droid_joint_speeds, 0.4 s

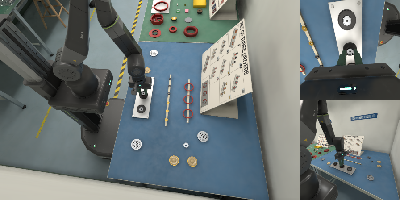R joints -13 41 121 0 18 104, 377 8 50, 1 0 -100, -100 1 -1, 23. Torso joints 493. Base. Camera 551 -449 840, -14 46 -88, 99 13 -9

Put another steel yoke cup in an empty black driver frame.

[0.01, 0.04, 0.00, 0.00, -0.04, -0.01, 0.84, 0.000, 0.000, 0.000, 0.000]
